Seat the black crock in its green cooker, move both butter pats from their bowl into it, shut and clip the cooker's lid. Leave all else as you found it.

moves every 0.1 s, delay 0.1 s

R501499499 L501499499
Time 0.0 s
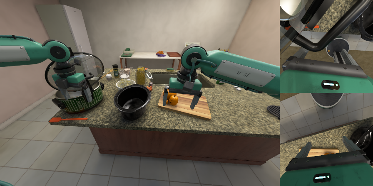C534 R542573327500600499402500518110e625538290 L425569336500600501599500483110e359509270

B501498504
B502492515
B504485529
B507477543
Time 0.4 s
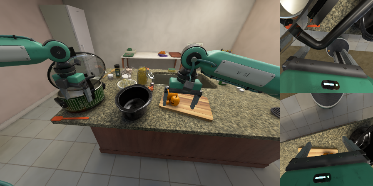C534 R543573327501600499402501518110e626538288 L425569336500600500599500483110e360509271

B509471555
B511466565
R501500499 B512465570
B513463574
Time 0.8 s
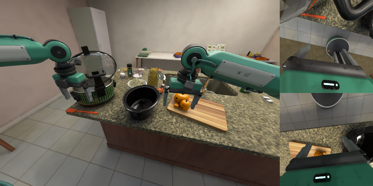C534 R543573327500600499402500518110e625538286 L425569336500600500599500483110e359509274

B512463574
B512464571
B510468562
L500499498 B509472555
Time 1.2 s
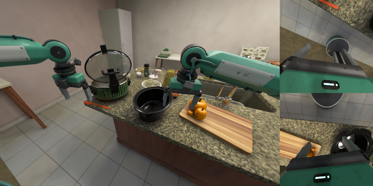C534 R542573327500600499402500518110e625538290 L425569336500600501599500483110e359509270

B507478543
B505485528
B502493513
hold
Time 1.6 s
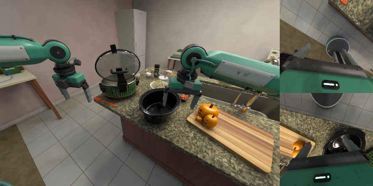C534 R542573327500600499402500518110e624538289 L425569336500600500599500483110e358509270

hold
hold
hold
hold
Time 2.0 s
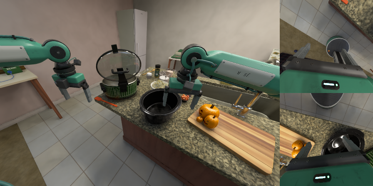C534 R542573327500600499402501518110e625538290 L425569336500600500599500483110e359509270

hold
L500499498
L497498498500498499500
L495498498501496499500
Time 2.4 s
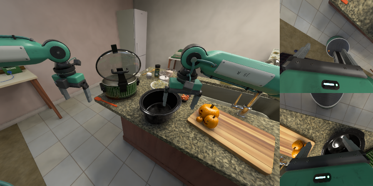C534 R542573327500600499402500518110e625538290 L424569336501600500599499484110e358510269

L493498498501495498500
L491497497501494498500
L489497497501493497500e492507490
L488498497501491496500e492508489
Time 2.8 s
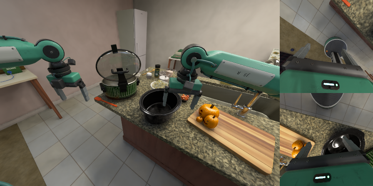C534 R542573327500600499402500518110e625538290 L421568335503600502600497491110e356512267

L487499497501490496500e489513488
L487499496501489495500e488516488
L487500496501489494500e487519487
L487501496501488494500e487521488
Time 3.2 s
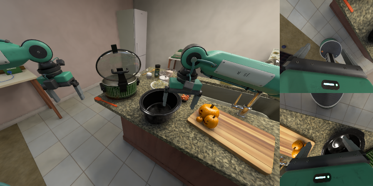C534 R542573327500600499402500518110e625538290 L415568334511599504599489507110e351518261

L488503496500487493500e487525489
L491504496500487492500e488527490
L493505496499488491500e489529492
L496506497499489491500
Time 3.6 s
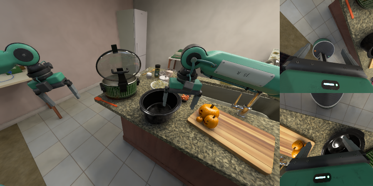C534 R542573327500600499402500518110e625538290 L410570333523597507593476527110e344533255

L500507498498489490500
L504508499498489490500
L508508501497491490500e496534507
L513508501497492490500e498536512
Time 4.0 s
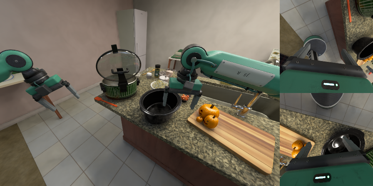C534 R543573327500600499402501518110e625538290 L411573333534594509585465540110e341546255

L517507502496493490500e500537516
L522505503496494491500e502538521
L526504504496495492500e506538527
L531502504496497492500e509534530
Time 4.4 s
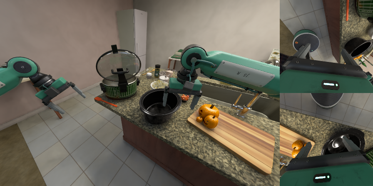C534 R543574327500600499402501518110e625538290 L420577336548588507573456551110e342565263

L535498504496498493500e513529535
L538495504496499495500e515525538
L540493503496500496500e519518541
L541492502496501497500e521512541
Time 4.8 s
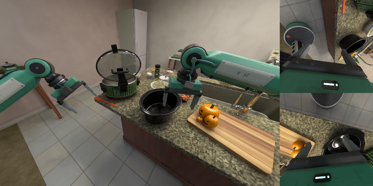C534 R543573327500600499402501518110e625538290 L433576338554584503569453555110e346572274

L542490500497502498500e523506541
L543490497497502501500e524501541
L543493494495501504500e528497543
L543496492493500507500e533493545
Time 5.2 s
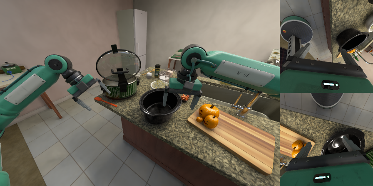C534 R542573327500600499402501518110e625538290 L451572338554584497570456556110e355575292

L542498490493499509500e535489543
L539499488494499511500e535483539
L535498487496498512500e535481535
L532498487498498513500e534477531
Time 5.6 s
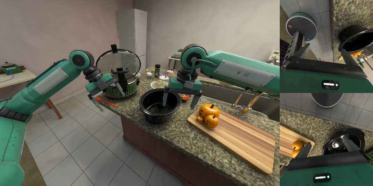C534 R542573327500600499402501518110e625538290 L468572334541590489575473561110e369570309

L528498487500498513500e533475527
L524498488501497513500e531474522
L521498489502496512500e530477519
L518497490503496511500e527476515
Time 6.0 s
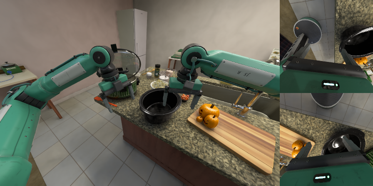C534 R542573327500600499402501518110e625537290 L480571329523597490576488564110e383559321

L515497491504497511500e526477513
L512498492504497510500e524479510
L510498494503497509500e519480507
L507498495503497507500e515485505
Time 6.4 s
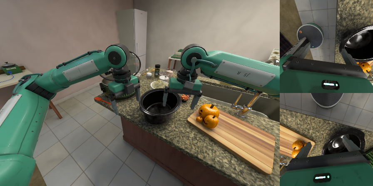C534 R542573327500600499402500518110e625537290 L486571326508600496573497568110e394549327

L505498496503497505500e514489504
L503499496503498504500e509490502
L502499497502499503500
hold
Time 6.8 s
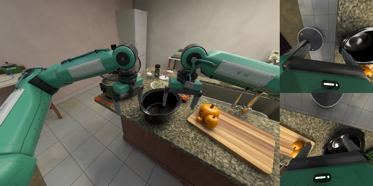C534 R542573327500600499402500518110e625537290 L488571325500600500571500570110e399543328

hold
hold
hold
hold
L500499497
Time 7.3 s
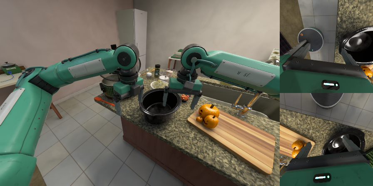C534 R542573327500600499402500518110e625538290 L488571325500600500571500571110e400542328

hold
hold
hold
R502499506500507500462 L502499501500500500462e501497500
R503498514500515500500 L505499503e503494500
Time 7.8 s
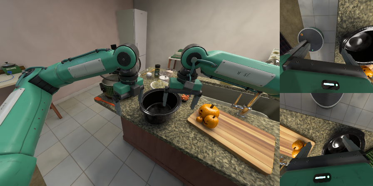C534 R542573327500600499402500518110e625538290 L488571324500600500571500571110e400542328

R505498523500524500500 L507499505e505492500
R507499529500530500500 L509500506e506491500
R508498533501534500500 L511500508e507488500
R508498535501536500500 L513500509e509486500
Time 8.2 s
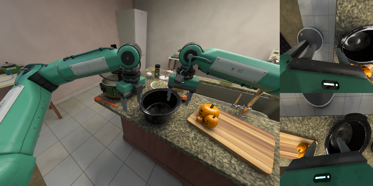C534 R544573336500600499412501548072e623536291 L491570327500600500571500571072e402538328

R508498535501536500500 L514499511e512488501
R508498535500537500500 L516500512e515496504
R509498535501536500500 L517500513
R508498535501536500500 L517500512
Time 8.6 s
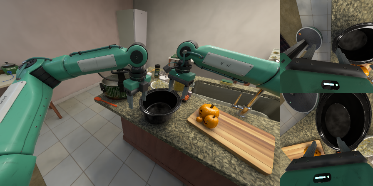C534 R548572352500600499450501587072e618534294 L497571332500600500571500571072e406534329

R508498536501537500500 L516501512
R508498535501536500500 L516503511
R508498534501535500500 L513509510
R508498534500536500500 L509514507
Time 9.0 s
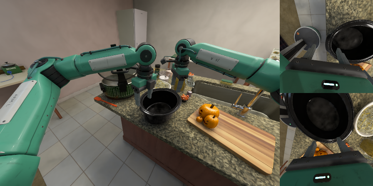C534 R552572367500600499501501600072e611533298 L504571337500600500571500571072e413534331

R507500534500536500500 L504516503
R507503534501535500500 L502515500
R506512530501531500500 L500513499
R506521524501525500500 L500511498
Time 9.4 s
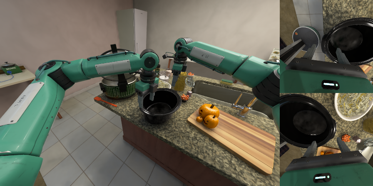C534 R555572382500600499552501585072e602533303 L507578339500600500571500571072e416537332

R503524514501514500500 L500508499
R501521504 L500505499
R500512498 L500502498
hold
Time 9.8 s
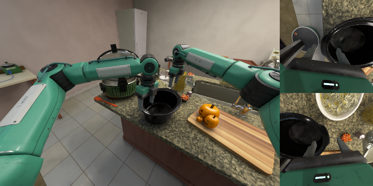C534 R557582389500600500571500571072e598537306 L507582339500600500571500571072e415540332

R500498498500500500500
hold
hold
hold
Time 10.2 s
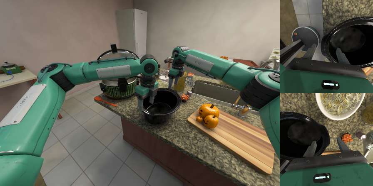C534 R557583389500600500571500571072e598538306 L507582339500600500571500571072e415540333

hold
hold
R500498497
hold
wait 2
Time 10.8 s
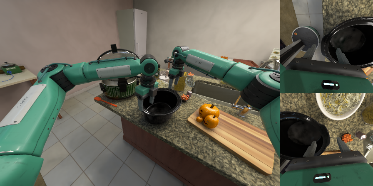C534 R557582389500600500571500571072e599538306 L507582339500600500571500571072e415540333

R498508499 L499509498500499500500
R497518499500499499500 L499518496
R496524499 L498523496500499500500
R496523499500499500500 L498523496500499500500
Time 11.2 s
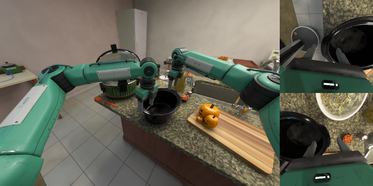C534 R557586389500600500570500571072e599540306 L507586339500600500570500571072e415542333

R498520499 L499520497e497508501
R500514499 L500515498
R500508498 L500507498
hold
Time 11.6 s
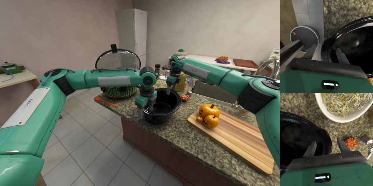C534 R556596389500600500570500572072e600544307 L506596338500600500570500572072e414546334

hold
R500498499501500500460 L500499499500500499460
R500498499501500500460 L500499500500500500460
R500499499500500500460 L500499499500500500460
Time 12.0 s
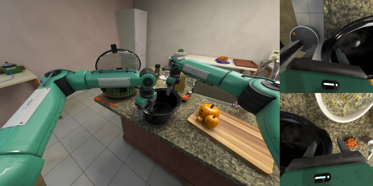C534 R556596389500600500570500572058e600544306 L506596338500600500570500572052e414546333

R500499499500500500460 L500499499500500500460
R500499499500500500490
R500499499500500500490
R500499499500500500490
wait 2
R501490497500501500500e497493500 L500490498
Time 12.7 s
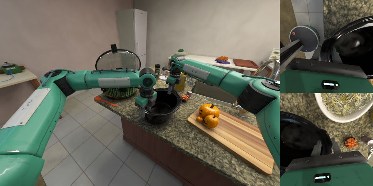C534 R556596389500600500570500572036e600544307 L506596338500600500569500572037e414546334

R502479494 L500479497500502500500
R504462491501503500500 L499463496500503500500
R505448487501504500500 L499450494500504500500
R508444483501505500500 L500446492500505500500
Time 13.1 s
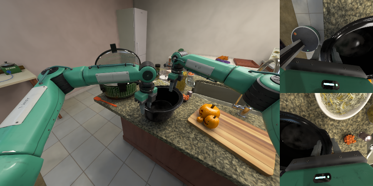C534 R557587386500600499572500570036e601540304 L506586337500600500571500570037e414542332

R511448478501506500500 L501450491500507500500
R515458471501509500500 L502459489500509500500
R519467464500511500500 L503468486500511500500
R522476457500513500500 L505476483500513500500e508488498
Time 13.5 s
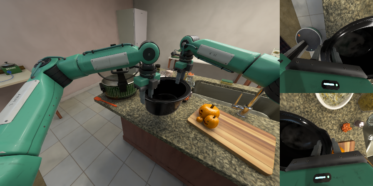C534 R564567375500600500581500559036e611529295 L507567333501600500580500560037e416532330

R523482453500513500500 L506482482500514501500e507485497
R522485451500514500500 L506486482501514501500e507481495
R521487451500514500500 L507488483501514500500e507485496
R520487451499514499500 L507488484500514500500e510492499
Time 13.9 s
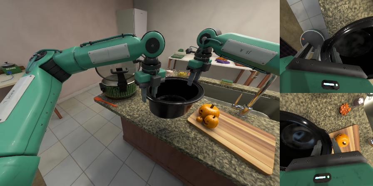C534 R572562358500600501590500544036e624527285 L509562327500600500590500544037e417527329

R519488451499514499500 L508488484500514500500e513496501
R518488451500514500500 L509489485500514501500e514497502
R517488450500514500500 L510488485501514501500e516498502
R516488450499514500500 L511488484500514501500e516496501
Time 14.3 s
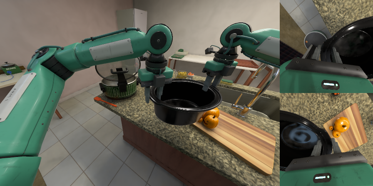C534 R581559338500600501597500524036e637527270 L512559321501600500597500525037e421525329

R515488449499514499500 L512488484500515500500e514488497
R514487450500514499500 L513489485501515500500e513482494
R513487449500514500500 L513488485501515500500e516485495
R512488448499515500500 L514488485501515501500e520492498
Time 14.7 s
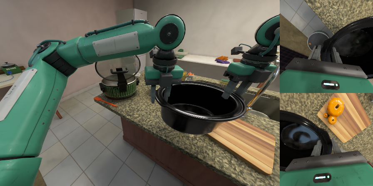C534 R588555317500600501600500503036e647528254 L517555315501600500600499503037e426520328

R512488450499515500500 L515488485501514501500e522495499
R511488452499514499500 L516489485500513500500e522496499
R509489456500513499500 L515489486500512500500e521496499
R505491465500510500500 L511491489501510500500e517497499
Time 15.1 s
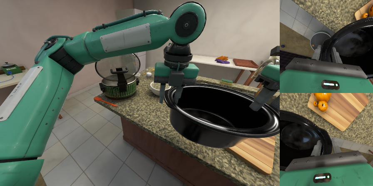C534 R594551297500600500598500483036e653531238 L524551309500600499598499482037e434518328

R503492476499507500500 L507492492501507500500e513497499
R500494488 L503494496e508499499
L500496498e504499499
Le502499499
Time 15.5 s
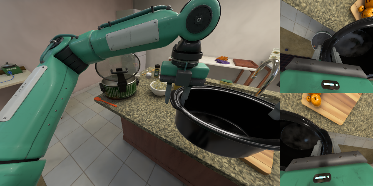C534 R596550288500600500597500474036e656534230 L527550307500600499597499474037e439517328

hold
hold
B499503498
B499509494
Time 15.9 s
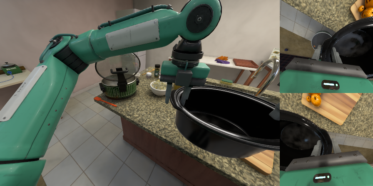C534 R596550288500600500597500474036e656534230 L527550307501600499597499474037e439517327

B498515489
B497521484
B496528480
B496534476
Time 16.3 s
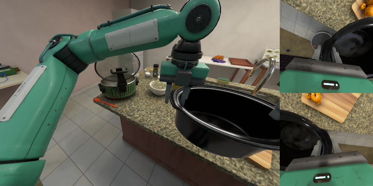C534 R595550288500600500597500474036e656534231 L527550307500600499597499474037e439517327

B495539471
B494544467
B494549464
B494553461
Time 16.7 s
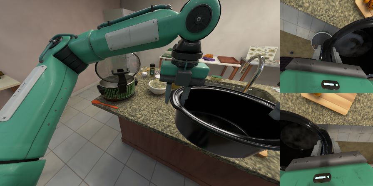C534 R595550288500600500597500474036e655534230 L527550307501600499597499474037e438517328

B493558457
B493561454
B493566452
B493568450
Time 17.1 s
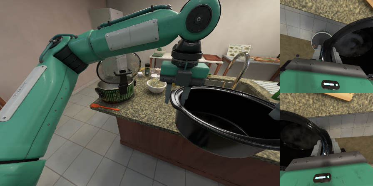C534 R596550288500600500597500474036e655534230 L527550307501600499597499474037e438517328

B492571448
B492571447
B492574445
B492574445
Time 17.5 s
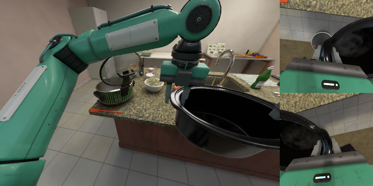C534 R596550288500600500597500474036e659534233 L527550307501600499597499474037e440517326

B492575444
B493574446
B493574446
B492570448
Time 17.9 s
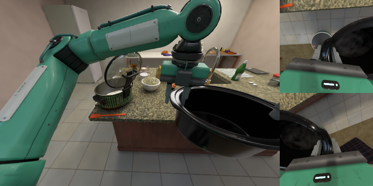C534 R596550289500600501597500474036e659534233 L527550307501600499597499474037e440517327

B492569449
B493568450
B493564453
B493560455
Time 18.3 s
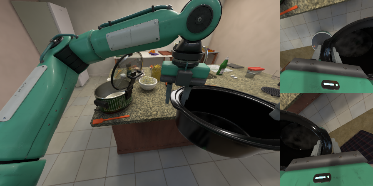C534 R596550288500600500597500474036e656534230 L528550307501600499597499474037e439517328

B494555459
B494552461
B494547465
B494542469
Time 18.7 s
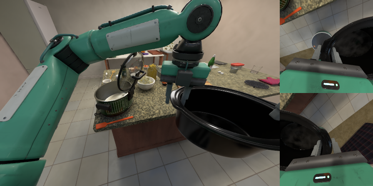C534 R596550288500600500597500474036e658534232 L528550307501600499597499474037e440517327

B495537473
B496531477
B497524482
B498518486
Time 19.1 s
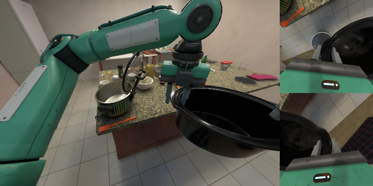C534 R596550288500600500597500474036e658534231 L528550307501600499597499474037e441517327

B498512491
B499507495
B499504497
B499506495
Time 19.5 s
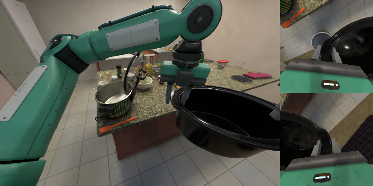C534 R596550288500600500597500474036e656534230 L528550307501600499597499474037e440517327

B497512491
B496519487
B495525483
B494531478
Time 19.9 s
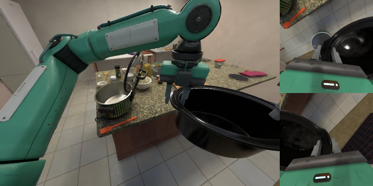C534 R595550288500600500597501474036e655534230 L527550307501600499597499474037e438517327

B492536474
B491542469
B491546466
B490551463
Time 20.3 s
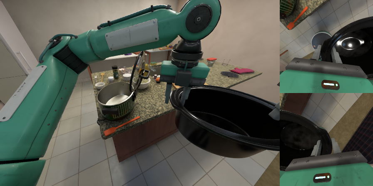C534 R595550288500600500597501474036e655534230 L527550307500600499597499474037e438517328

B489555460
B489559457
B489563455
B488565453
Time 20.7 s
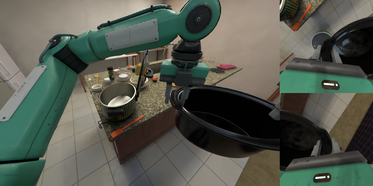C534 R596550288500600500597500474036e658534233 L527550307501600499597499474037e440517327

B487568451
B487571448
B487573447
B487573448
